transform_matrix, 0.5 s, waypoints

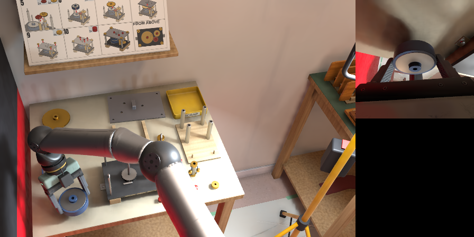R 508 334 49, -38 -22 -90, 50 -86 0, 85. Base. Camera -130 236 1100, 63 -21 -74, -25 -97 6
matrix: 0.778 0.502 -0.379 0.508 0.453 -0.865 -0.216 0.334 -0.436 -0.003 -0.900 0.049; gripper: 0.085
base: 0.000 0.000 0.000

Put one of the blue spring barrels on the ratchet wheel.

matrix: 0.778 0.501 -0.380 0.523 0.452 -0.865 -0.217 0.289 -0.437 -0.003 -0.899 0.166; gripper: 0.075
